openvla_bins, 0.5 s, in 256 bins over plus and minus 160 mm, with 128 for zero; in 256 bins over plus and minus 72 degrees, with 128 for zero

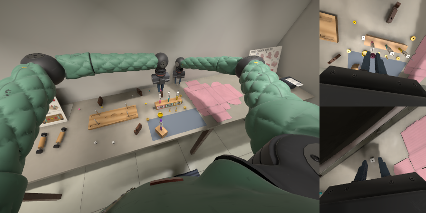R 178 -241 1073, 0 65 76, 100 6 -5, 31. L 5 -123 763, 0 65 76, 95 -23 20, 14. Base. Head -17 49. Camera 695, 0 -65 -76

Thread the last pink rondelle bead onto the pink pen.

127 128 127 128 128 128 73 127 128 128 128 128 128 21 128 128 128 128 128
